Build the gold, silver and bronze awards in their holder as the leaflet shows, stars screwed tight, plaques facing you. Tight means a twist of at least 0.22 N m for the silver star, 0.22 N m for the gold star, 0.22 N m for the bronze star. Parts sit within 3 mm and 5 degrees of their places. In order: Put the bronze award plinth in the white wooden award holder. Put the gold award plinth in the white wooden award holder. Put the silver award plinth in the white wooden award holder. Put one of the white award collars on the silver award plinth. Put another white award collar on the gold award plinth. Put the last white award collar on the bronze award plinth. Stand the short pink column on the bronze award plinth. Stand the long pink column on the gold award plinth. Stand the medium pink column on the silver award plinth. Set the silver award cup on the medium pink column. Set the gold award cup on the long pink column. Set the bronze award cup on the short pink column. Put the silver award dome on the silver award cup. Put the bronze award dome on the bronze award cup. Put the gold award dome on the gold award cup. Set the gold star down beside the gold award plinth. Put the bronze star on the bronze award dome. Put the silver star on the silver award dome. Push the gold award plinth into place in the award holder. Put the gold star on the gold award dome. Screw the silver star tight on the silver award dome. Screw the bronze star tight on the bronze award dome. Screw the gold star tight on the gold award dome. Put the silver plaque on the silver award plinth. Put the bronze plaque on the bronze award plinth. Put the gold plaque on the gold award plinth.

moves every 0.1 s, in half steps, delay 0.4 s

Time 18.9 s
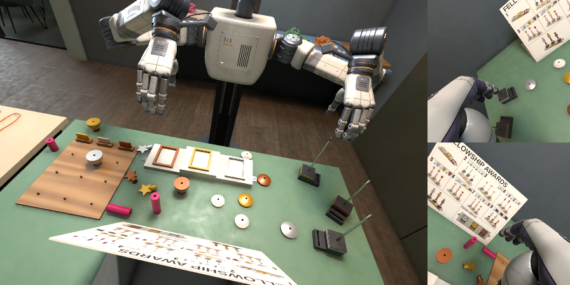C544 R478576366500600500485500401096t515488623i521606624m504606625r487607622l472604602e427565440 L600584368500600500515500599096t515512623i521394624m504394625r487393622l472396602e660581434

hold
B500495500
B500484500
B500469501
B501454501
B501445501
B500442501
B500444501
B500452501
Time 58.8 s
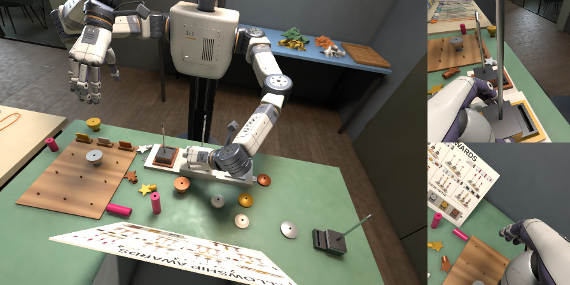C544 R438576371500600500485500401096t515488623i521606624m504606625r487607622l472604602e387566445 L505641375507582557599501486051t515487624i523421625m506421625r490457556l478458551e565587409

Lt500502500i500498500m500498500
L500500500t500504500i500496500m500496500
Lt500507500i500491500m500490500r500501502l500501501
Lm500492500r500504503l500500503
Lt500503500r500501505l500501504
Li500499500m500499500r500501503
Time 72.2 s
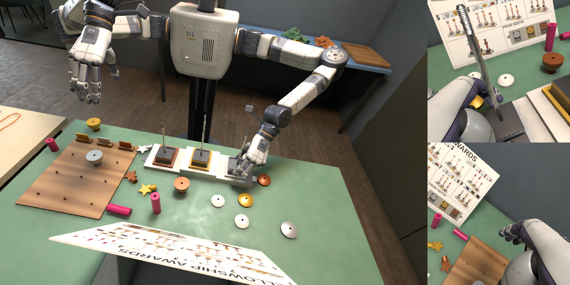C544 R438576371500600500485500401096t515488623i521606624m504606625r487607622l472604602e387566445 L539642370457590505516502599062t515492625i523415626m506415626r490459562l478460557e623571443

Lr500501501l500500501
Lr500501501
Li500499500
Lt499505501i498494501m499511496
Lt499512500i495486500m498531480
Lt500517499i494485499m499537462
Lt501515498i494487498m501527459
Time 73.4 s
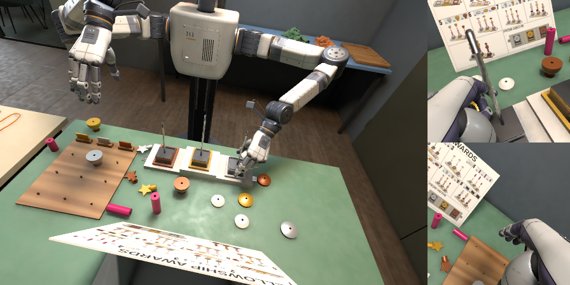C544 R438576371500600500485500401096t515488623i521606624m504606625r487607622l472604602e387566445 L539639370457590505516502599070t515511624i516396624m506455584r490460566l479461560e623570444

hold
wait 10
L507494513500492500500t500494501i500503501
L515488524501480501500t500484501i500512501
L523482539501470501500t500485501
L526480545501464501500t500488500i500511500
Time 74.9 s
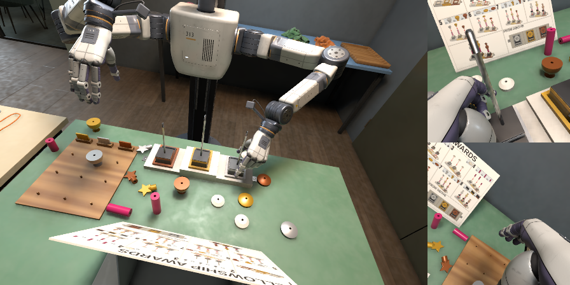C544 R438576371500600500485500401096t515488623i521606624m504606625r487607622l472604602e387566445 L539639370457590505516502599071t515512623i515396624m506457575r490460566l479461560e623570444

L527476549500462500500i500503500
L526476547499460501500t500496500i500504500
L525476550500460500500i500504500e520502539
L524480549501460501500e515498530
L524484546501460501500t500496500m500500499
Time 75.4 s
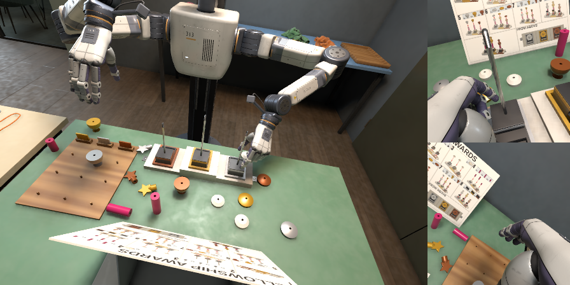C544 R438576371500600500485500401096t515488623i521606624m504606625r487607622l472604602e387566445 L543636376456590498498501600048t515496624i515409626m506457575r490460566l479461560e628572451

L521492543501460501500t500489500i500508500m500500497r500500498l500500498
L520502539501460501500t500497500i500504500m500500499r499500500l500501500
L517510536501462501500t500504500i500499500m500500501r500500501
L515524530503462500500r500500501
L511534526501460499500t500504500
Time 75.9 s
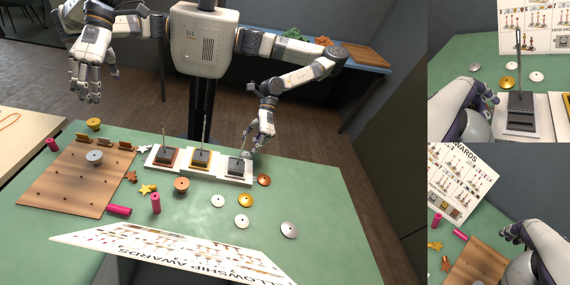C544 R438576371500600500485500401096t515488623i521606624m504606625r487607622l472604602e387566445 L549630387458589483465502594041t515491624i515414626m506457574r490460566l479461560e632573460

L507550519500460500500
L503560511500464500500e469510435
L501556504501472501500
L501542501500480500500
L500524503500488500500
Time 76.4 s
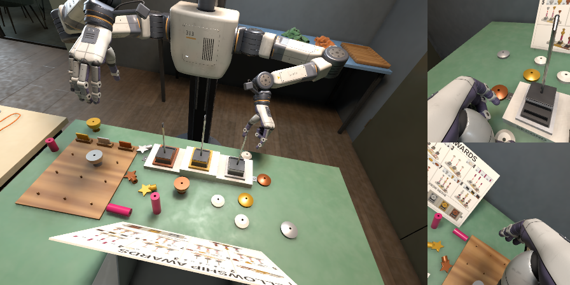C544 R438576371500600500485500401096t515488623i521606624m504606625r487607622l472604602e387566445 L554633395465589471437501577041t515491624i515415626m506457574r490460566l478461560e631574457

hold
hold
hold
L500512497
L500526497503500500500
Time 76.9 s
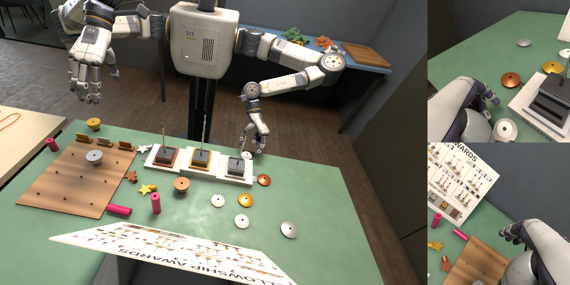C544 R438576371500600500485500401096t515488623i521606624m504606625r487607622l472604602e387566445 L555645397472589463421500562041t515491624i515415626m506457574r490460566l478461560e625577446

L500542500
L500548500t500499500e496528496
L500544500501502499500t500495500i500504500m500500499r500500499l501499499
L500534500t500497500i500503500m501500500r500499500l500499500
L500518500t500496500i500503500r500499500
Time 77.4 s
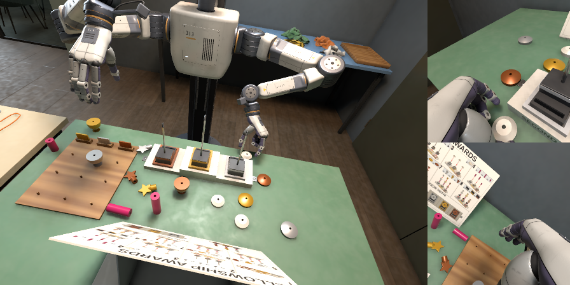C544 R438576371500600500485500401096t515488623i521606624m504606625r487607622l472604602e387566445 L555648396472589464421500561041t515491624i515415626m506457574r490460566l478462560e624578445

Lt499500500i499500500m500500501r500500501
Lt499496500i500505500m499500499r500500499l501500499
Lt499492499i500510499m500500497r500500497l501500497
Lt500489499i501512499
Lt500488499i501512499m500500497r500500497l501500497
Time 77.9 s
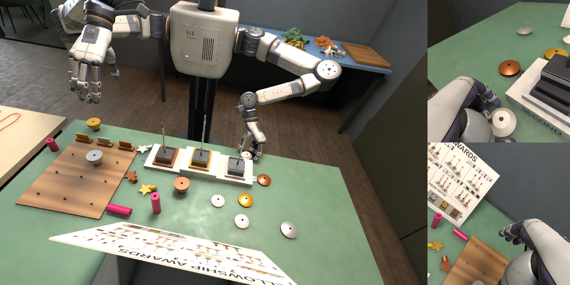C544 R438576371500600500485500401096t515488623i521606624m504606625r487607622l472604602e387566445 L555655396472589465422500562036t516488624i516418626m507457574r490459566l478461560e623583444

L500496500t499489499i500510499m500500497r500500497
L500478500t499489499m500500497l500500498
L499448496t499488498i500511498m500500497r500500497l500500498
L496418493t501488498i501512498m500500497l500500498
L491396484m500500497r500499497l500499498
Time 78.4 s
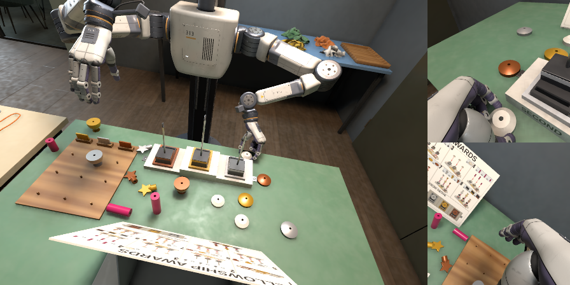C544 R438576371500600500485500401096t515488623i521606624m504606625r487607622l472604602e387566445 L555655396472589465422500562026t517482624i516426625m506456571r490459562l479460556e623583444

Re500502500 L484390471e497456494
L479388460m500500497r500499498l500499498e491452484
L476390454e484452477
L476390454m500499498r499499498l500499499e481454477
L477390455e477454475
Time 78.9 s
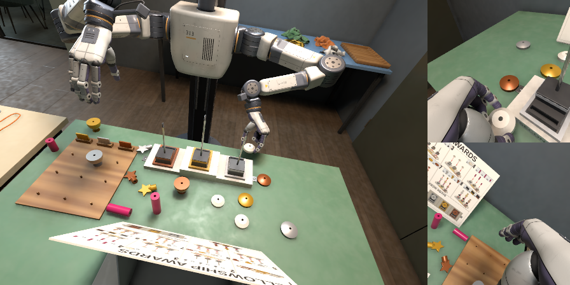C544 R438576371500600500485500401096t515488623i521606624m504606625r487607622l472604602e387566445 L554639394472589465422500562025t516481624i515426625m506456566r490459558l479460553e625578446

L477392455e474456475
L479400457e475458477
L483418464
L487440474
L492464486
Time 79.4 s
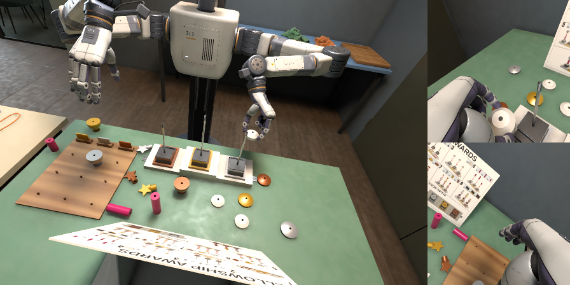C544 R438576371500600500485500401096t515488623i521606624m504606625r487607622l472604602e387566445 L548612384472590465422500562025t516481624i515426625m506456563r490458556l478458551e621567441

L497484494
hold
hold
hold
L489502486497500500500
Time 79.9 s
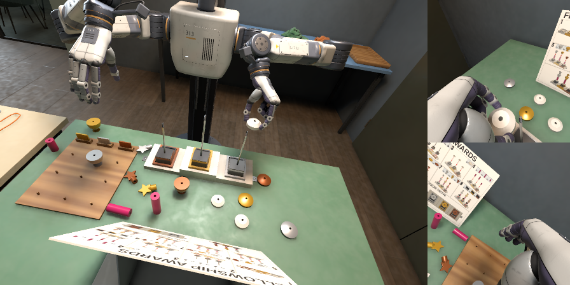C544 R438576371500600500485500401096t515488623i521606624m504606625r487607622l472604602e387566445 L544596377472590465422500562025t516481624i515426625m506455563r490458556l478458551e616560437

L477502472
L473502465497500500500
L474504470
L485508481
L493512493499500501500
L500514500
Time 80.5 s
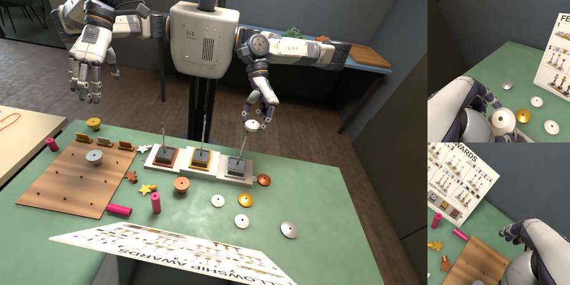C544 R438576371500600500485500401096t515488623i521606624m504606625r487607622l472604602e387566445 L542596374472589464422501562025t516481624i515426625m506455563r490458556l478458551e614559435

L500518500
L500530500e500504500
L500544500
L500564500
L500582500
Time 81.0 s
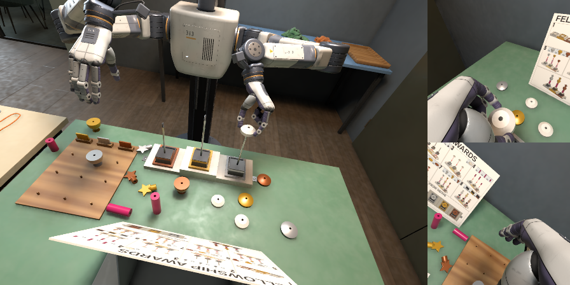C544 R438576371500600500485500401096t515488623i521606624m504606625r487607622l472604602e387566445 L539599370472589463422501562025t516481624i515426625m506455563r490458556l478458551e611560432

L500596500
L500596500e495534491
L501598501
L500592500
L500578500
